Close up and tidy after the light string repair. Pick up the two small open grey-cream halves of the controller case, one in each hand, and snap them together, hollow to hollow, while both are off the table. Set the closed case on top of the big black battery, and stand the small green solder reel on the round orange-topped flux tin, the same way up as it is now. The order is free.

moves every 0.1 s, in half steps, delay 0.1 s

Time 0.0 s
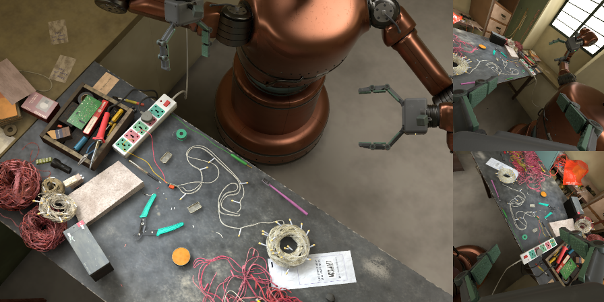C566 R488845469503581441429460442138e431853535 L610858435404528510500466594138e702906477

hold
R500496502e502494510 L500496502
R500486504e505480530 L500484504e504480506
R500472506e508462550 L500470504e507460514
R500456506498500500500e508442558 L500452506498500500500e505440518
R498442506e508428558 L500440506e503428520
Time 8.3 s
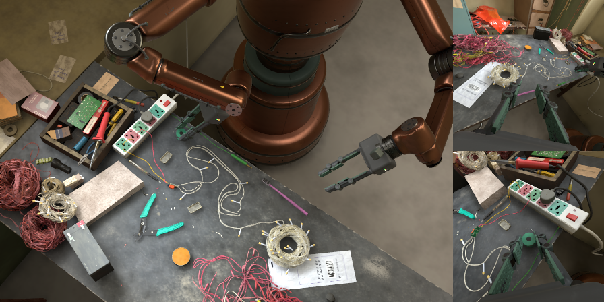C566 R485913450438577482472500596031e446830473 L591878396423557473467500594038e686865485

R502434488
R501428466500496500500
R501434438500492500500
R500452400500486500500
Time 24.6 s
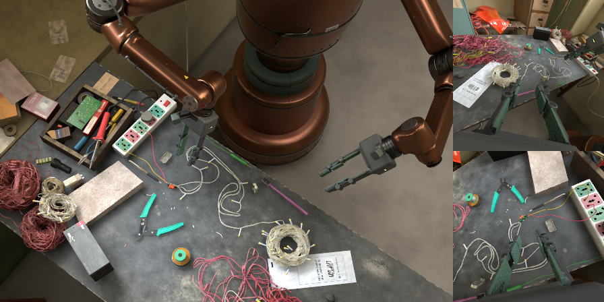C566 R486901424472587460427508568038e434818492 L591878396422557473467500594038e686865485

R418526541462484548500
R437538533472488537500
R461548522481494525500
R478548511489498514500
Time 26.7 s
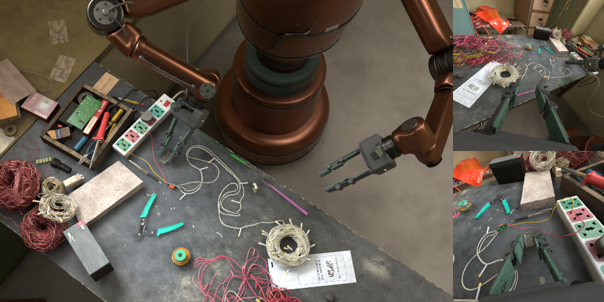C566 R473916431454564438420500559023e432829495 L591878396423557473467500594038e686865485

hold
hold
hold
hold
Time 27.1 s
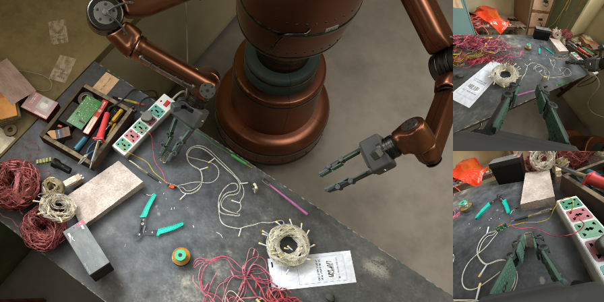C566 R473916431454564438420500559020e432828495 L591878396423557473467500594038e686865485

R500498500
R500490500
R502480500
R502466498504498500500
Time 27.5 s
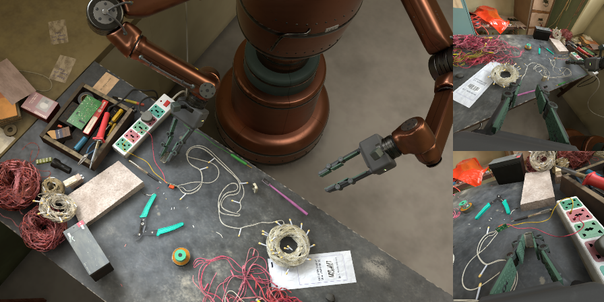C566 R473915431454564438420500559020e432828495 L591878396423557473467500594038e686865485

R502456498508496498500
R504452494520490497500
R506454490532484497500
R507466484546478494500
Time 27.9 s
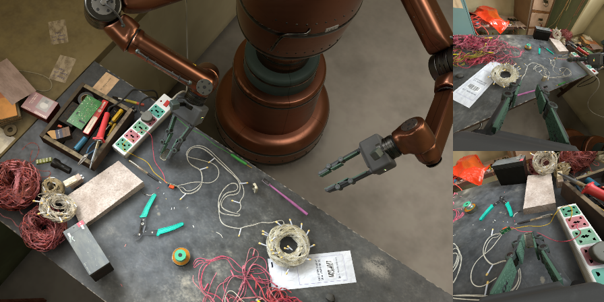C566 R473909431457568441418497557020e431822497 L591878396422557473467500594038e686865485

R509476478556472492500
R513486473564468489500
R513490471568466489500
R515492471568466489500e515508465
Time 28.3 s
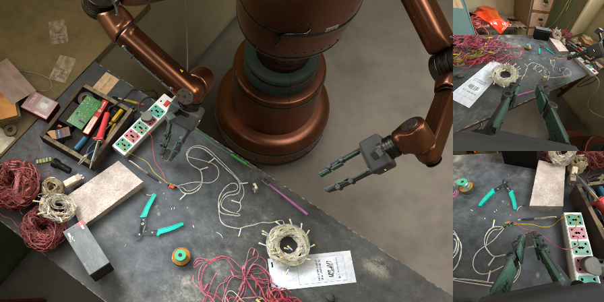C566 R474906427466585459410484541020e431813499 L591878396423557473467500594038e686865485

R515494471568466489500
R517496471568464491500
R517498471570464491500
R517500471572464491500
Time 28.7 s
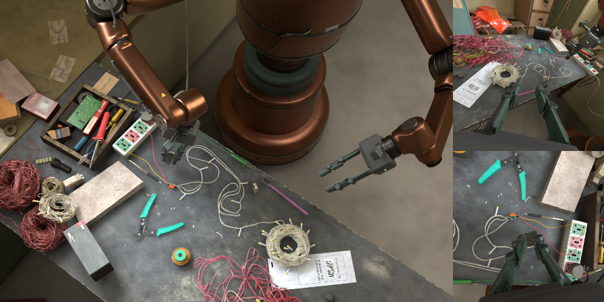C566 R476905422476597489404478517020e434816492 L591878396423557473467500594038e686865485

R517500471572464491500
R517500473570464491500
R517502475568464491500
R517504475566466491500e606534392
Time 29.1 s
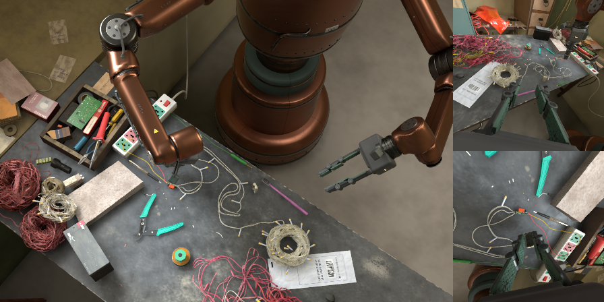C566 R479905418481595524402483489020e443827476 L591878396423557473467500594038e686865485

R517508475566466493500e622516391
R515512477556470494500e620508401
R511520480544476496500e609512421
R505530488528484497500e580514447
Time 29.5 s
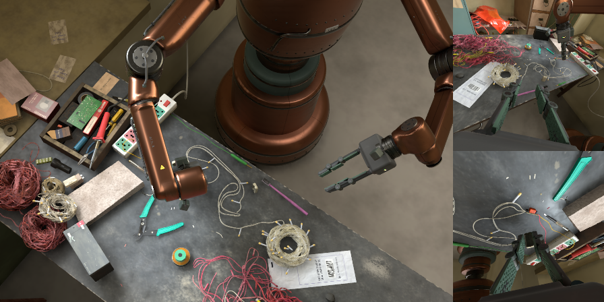C566 R482907413478581554406497467020e465832456 L591878396423557473467500594038e686865485

R504540494518490499500e561514465
R500538498
R500532498
R500520500
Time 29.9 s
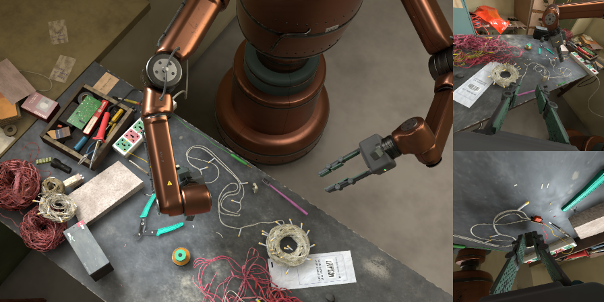C566 R482913412476576560407500462020e473834451 L591878396423557473467500594038e686865485

R500512500
R500506500
hold
hold
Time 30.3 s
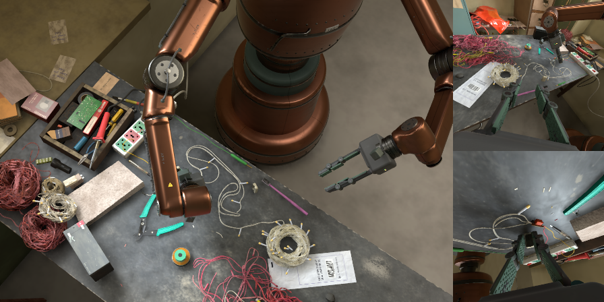C566 R482915412476576560407500462020e474835451 L591878396423557473467500594038e686865485

R500502500500500500518
hold
hold
hold
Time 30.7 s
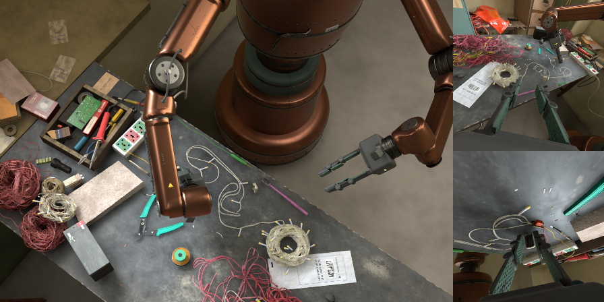C566 R482915412476576560407500462034e474835451 L591878396423557473467500594038e686865485

hold
hold
R500500500498500498500 L498500502
R500500502492500496500 L490502504500500498500
R498498504484500495500 L474508509502498496500
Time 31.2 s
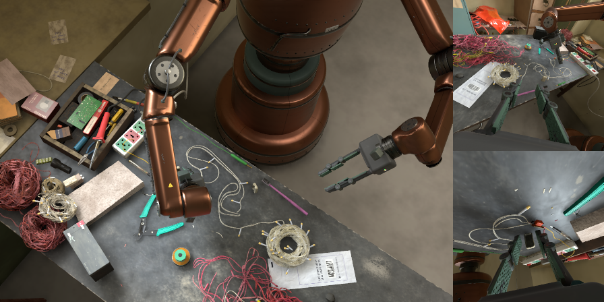C566 R482915412476577559407500462038e473835452 L591878396423557473467500594038e686865485

R496494508472500489500 L449516516504496490500
R494492510457500482500 L423524525505494486500
R493490514443500474500 L395532534507492482500
R493490518433500471500 L378540541509490478500
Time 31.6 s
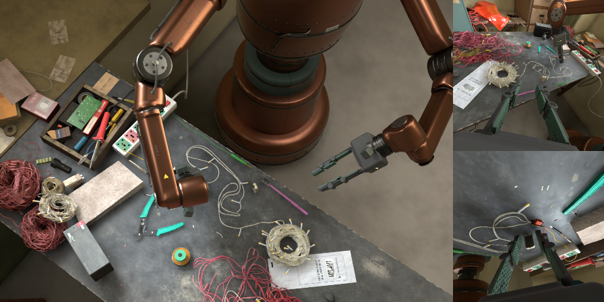C566 R482915413479585549408499462038e464831457 L584881398425561472465500594038e684863483

R493488520429500469500 L370546543509490476500
R493488522425502467500 L374550541509490476500
R493490524422502465500 L391554533507490480500
R491490526420500465500 L411560524505492484500
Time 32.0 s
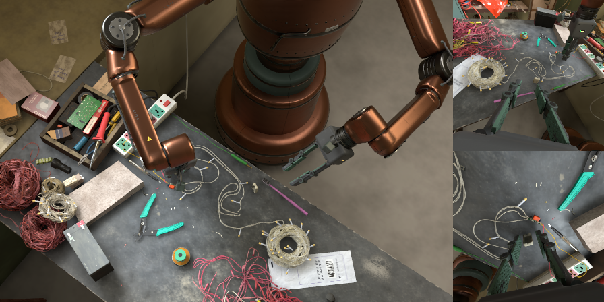C566 R480914416493599513408499462038e442821478 L564888405435571472461500592038e674859476

R491490528420500465500 L436568513504494490500
R491490528425500467500 L458578506
R493492526429500469500 L474578499
R493492522437500473500 L482572497
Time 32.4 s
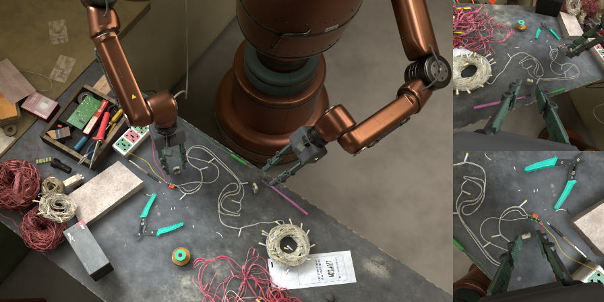C566 R478913420513593466407499463038e430804507 L551900407442576472457500590038e663861472

R493494518449500478500 L488554497500500500500
R495496514465498483500 L492538498
R498498510480498489500 L496520498
hold
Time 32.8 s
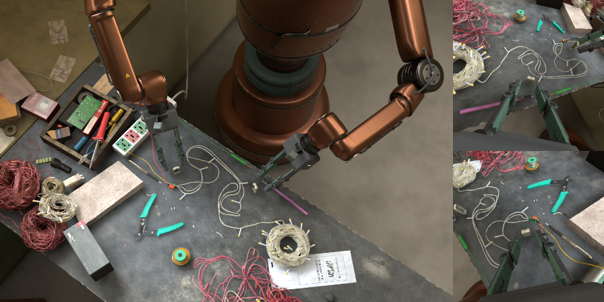C566 R477912423523578442407500463038e429799514 L549909407442576472457500590038e660864473

L502504500
hold
hold
hold
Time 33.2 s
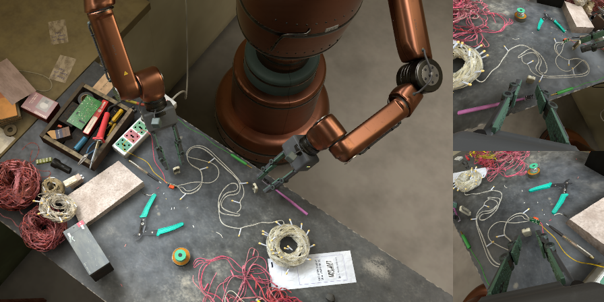C566 R477912423525576440407500462038e429799515 L549910407442576472457500590038e660865473

hold
hold
R502500502
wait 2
R502498500
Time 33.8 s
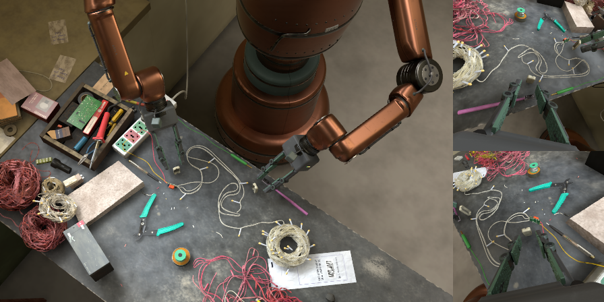C566 R477912424525576440407500462038e429799514 L549910407442576472457500590038e660865473

hold
hold
hold
R502502500 L496504500
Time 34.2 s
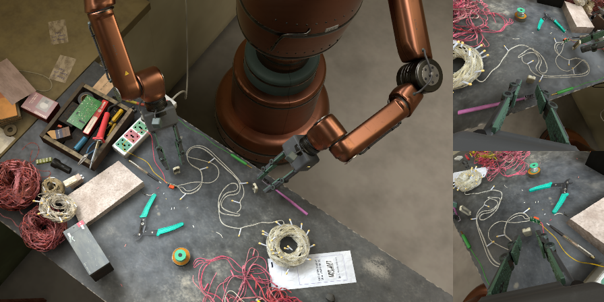C566 R478912423525576440407500462038e429799514 L549910407442576472457500590038e660865473

R502506498 L492510498
R504510494 L484520497
R504514490 L480528495
R504514490 L480526495
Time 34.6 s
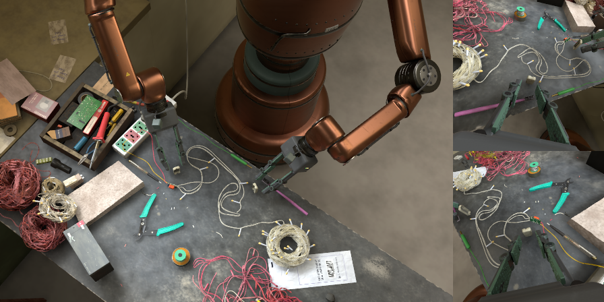C566 R478914423525576440407500462038e429800513 L547912406442576472457500590038e658866473

R504512494 L484522495
hold
hold
R500500500
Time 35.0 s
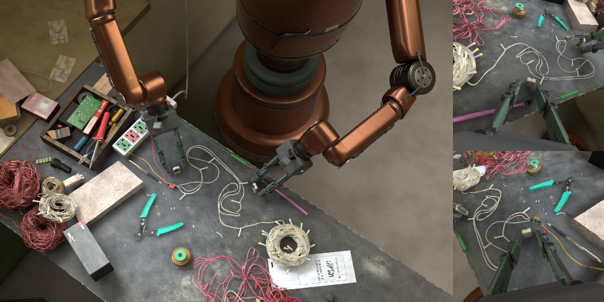C566 R478915422525576440407500462038e429802512 L545915406442576472457500590038e656867473

hold
hold
R500498500500500500462 L500500502500500500462
hold
hold
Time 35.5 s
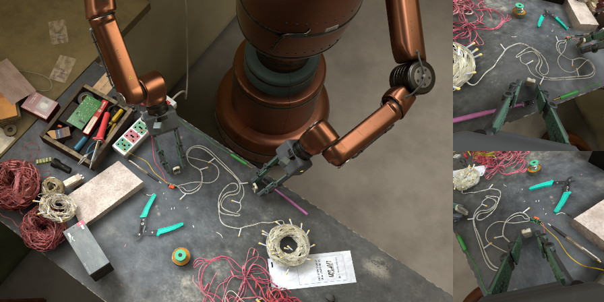C566 R478915422525576440407500462030e429802512 L545915406442576472457500590030e656867473

hold
hold
hold
hold
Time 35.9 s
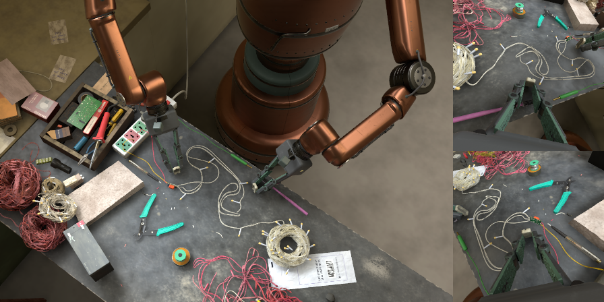C566 R478915422525576440407500462021e429802512 L545915406442576472457500590021e656867473

hold
hold
hold
R500490502 L502490500
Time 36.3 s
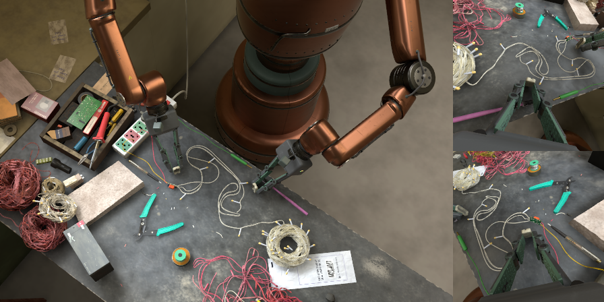C566 R478915422525576440407500462020e429802512 L545915406442576472457500590021e656867473

R500474502 L502480500
R498446504500500502500 L504458502
R500424506500496502500 L504442504500502500500e508478492
R502412502498488504500 L500428502498504502500e508476490
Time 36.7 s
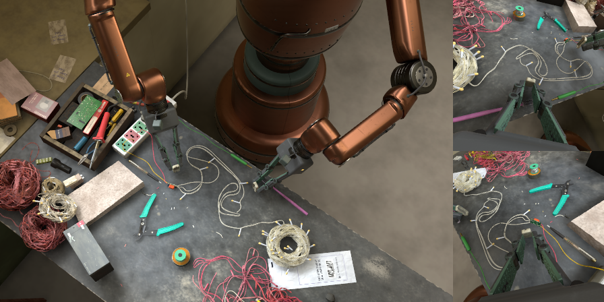C566 R478909422524577441407500462020e430798515 L546910406442576472457500590021e657865472

R504414496496482506500 L494424500494510502500
R507422486495470512500 L482424495490518504500
R513428475493454518500 L468428489484528509500
R521428467493440524500 L451432486479538513500
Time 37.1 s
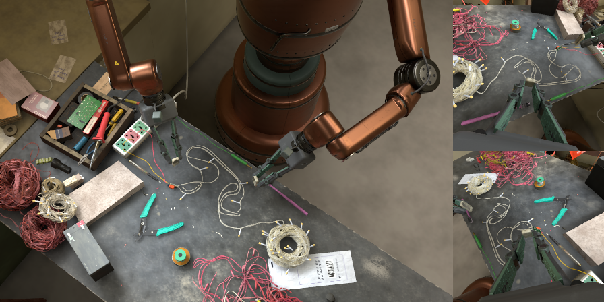C566 R479896421528578443414493449020e430793522 L543898405438574474465503594021e656861470

R524428461491428528500 L439440483473546515500
R526428459491424530500 L431446479469550517500
R526430457489422530500 L425448475467554519500
R526434459491426530500 L423450477467552519500
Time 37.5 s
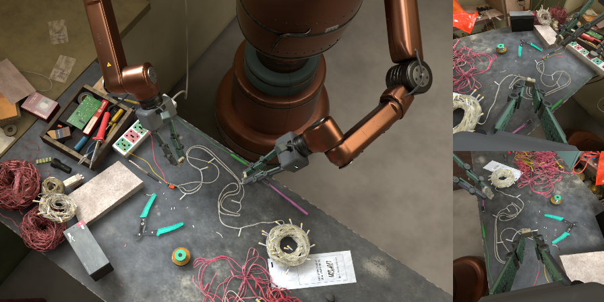C566 R482886415535580451438481424020e430794521 L535890403427566480486514598021e651861470

R528438459491430528500 L423452481471548517500
R532448463493440524500 L425458487475538513500
R541462468493452520500 L430464495482528511500
R547480474495468514500 L438474503488516506500
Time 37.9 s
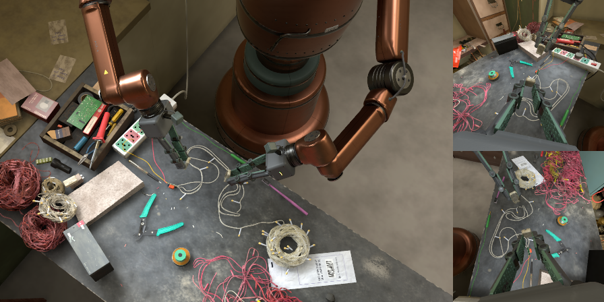C566 R486876409539584462474470408020e430797514 L522883400418557491510529595021e637860468

R553496480 L446480506
R551504486 L458488508
R542506490 L470492507
R528504495 L480494507
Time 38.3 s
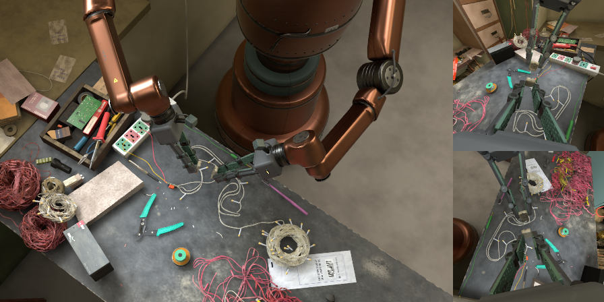C566 R494875405539585464485468407020e431800506 L514880400417555493514532594021e628857468

hold
hold
hold
hold
hold
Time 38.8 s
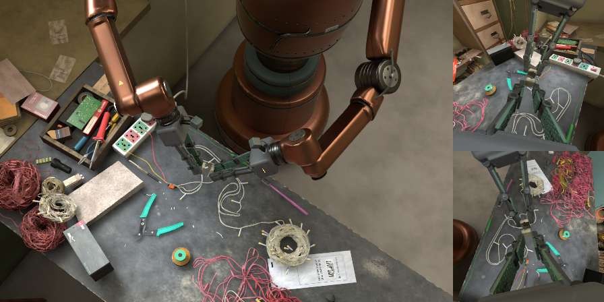C566 R497876405539585464485467407020e432801504 L512879401417555493514532594021e627857468

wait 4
R502498500 L500498502
R506498500 L496498502
R508500498 L494498502
R510500500 L492498502
R508500500 L492498502
R510500500 L492496502
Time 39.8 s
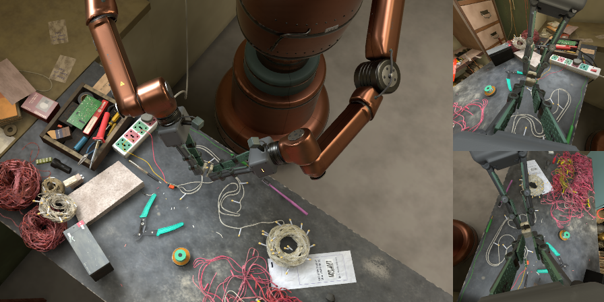C566 R498876404539585464485467407020e432802503 L511879401417555493514532594021e626857468

R514502497 L488494504
R518504497 L486494505
R518504497e505496488 L484494505
R522502497e505498486 L480492507
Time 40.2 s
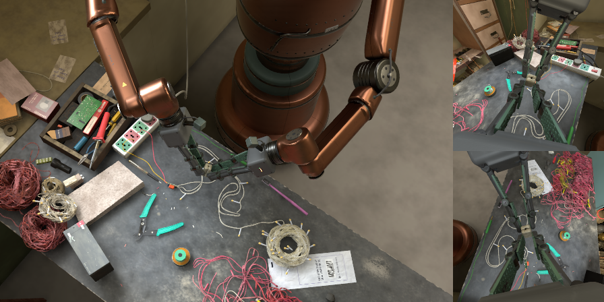C566 R499876404538585464485467407020e432802502 L510879401417555493513532594021e625856467

L478490509
R520502499500498498500
hold
hold
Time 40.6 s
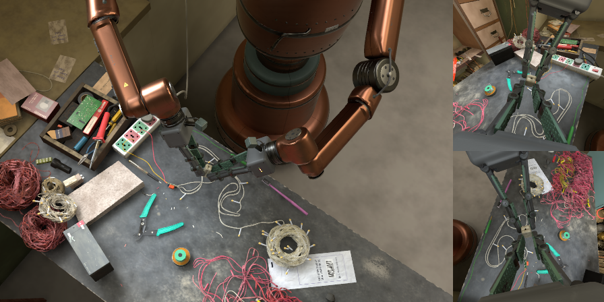C566 R499876404537586464485467407020e433801502 L510879401418556493513532594021e625855467

hold
R516502501 L484492511
R512500502 L488492508
R508500502 L492494508
R502498502 L496494506
R498498502 L500496504
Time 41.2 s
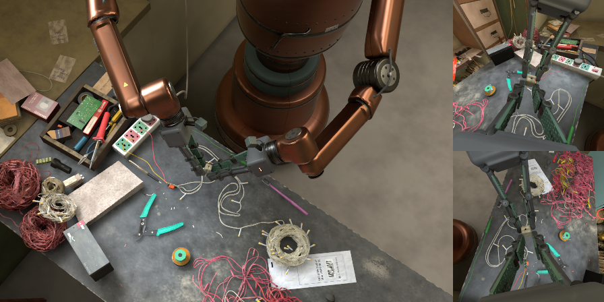C566 R499876404538585464486467407020e432801502 L510879401417556493513532594021e625855468

R494498502 L504498502
R494498502 L506500502500502502500
L506500500
hold
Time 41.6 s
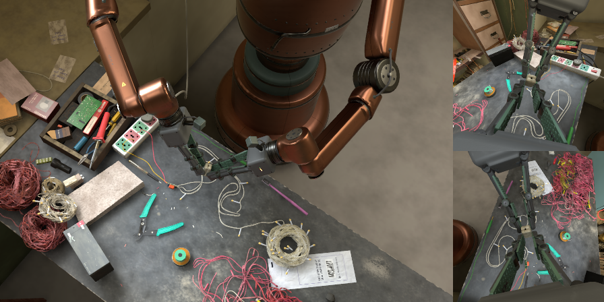C566 R499876404539585464486467407020e432801503 L510879402417555493514532594021e625856468

hold
hold
R498500500 L504500500
R500500500 L502498500500500500521
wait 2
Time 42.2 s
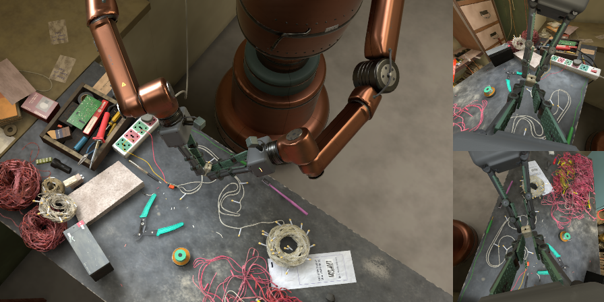C566 R499876404539585464486467407020e432801502 L510879401417555493514532594024e625856468

hold
hold
L500500502
hold
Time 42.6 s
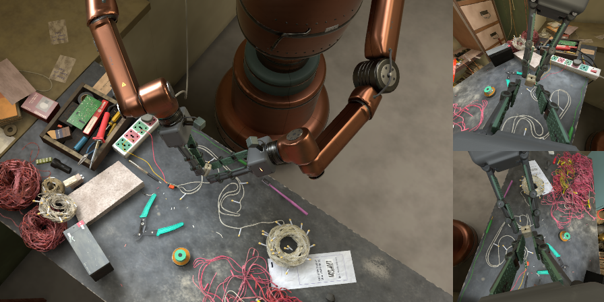C566 R499876404539585464486467407020e432801502 L510879402417555493514532594042e625856468

R494498502 L506498502
R488496502 L514498499
R474494505 L526496499
R462490504500498504500 L536494499
R440490490501494514500 L542492498
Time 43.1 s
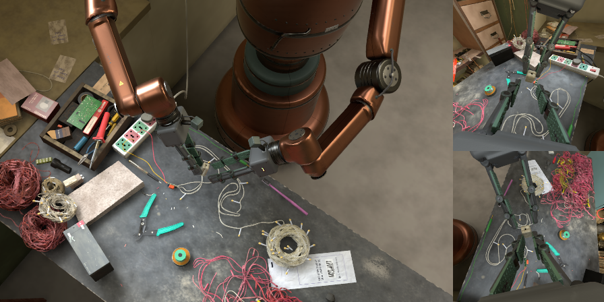C566 R496876405539585464486467407020e432800504 L513878401417555493514533594042e628856468

R423488473499490524500 L542492496
R408492450498486540500 L534492497
R397496430496482552500 L526494497
R388498411495478562500 L516496499
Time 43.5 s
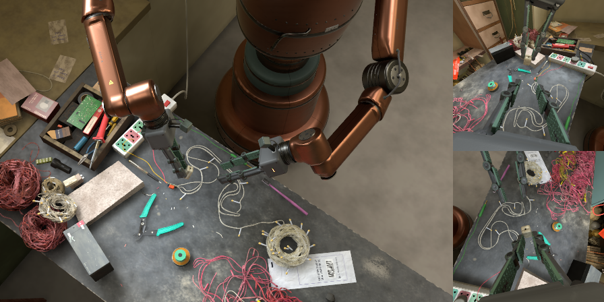C566 R482874398526590466499465406020e433801501 L519877401417555493514532594042e633857467

R382498399495476570500
R375500393495474574500e542512412
R375500391493474576500
R378500395493474576500
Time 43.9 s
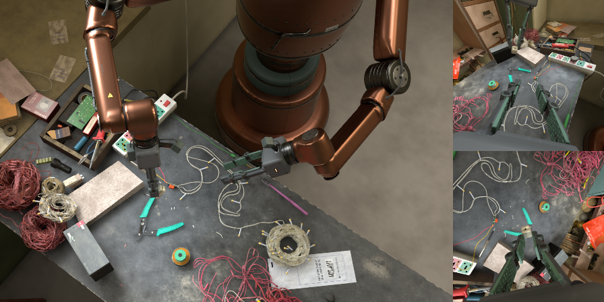C566 R463875382496594466525468409020e439804487 L520877401417555493514532594042e634857467

R380500397493474574500 L500498502
R380502397493474574500
R378504397493474574500
R384506401493474572500
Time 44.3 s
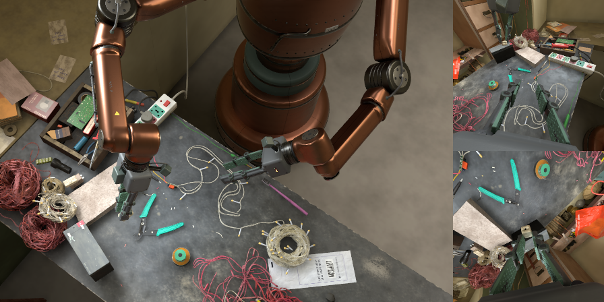C566 R446875368469587461546478414020e444806479 L520877401417555493514532594042e634857467

R392510408493476568500
R411524424494480556500
R429538439494484546500
R454550460495488530500
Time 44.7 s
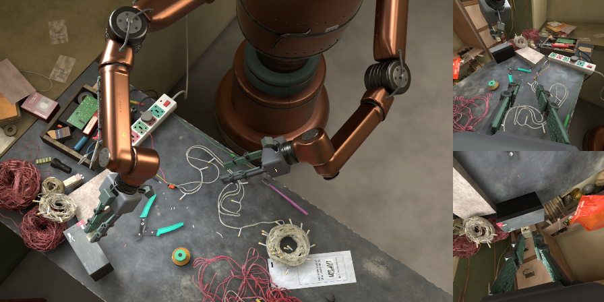C566 R429878354447571454561495421020e451810469 L520877401417555493514532594042e634857467

R475552477
R492546492
R498534498
R502520500
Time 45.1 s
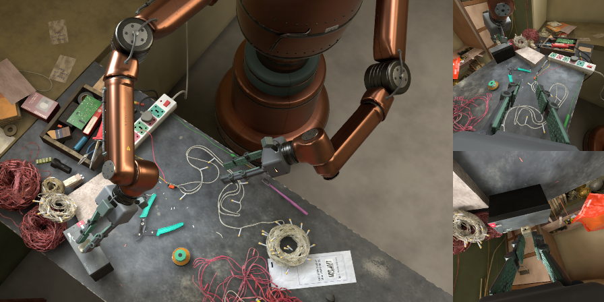C566 R424887350442565451565500424020e454816465 L520877401417555493514532594042e634857467

hold
hold
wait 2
R500502502
R500506502
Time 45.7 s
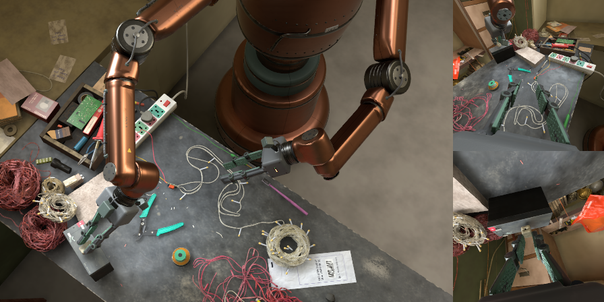C566 R424888350442565450565500424020e454817465 L520877401417555493514532594042e634857467

R500510502
R502512502
R500512502
R500512500
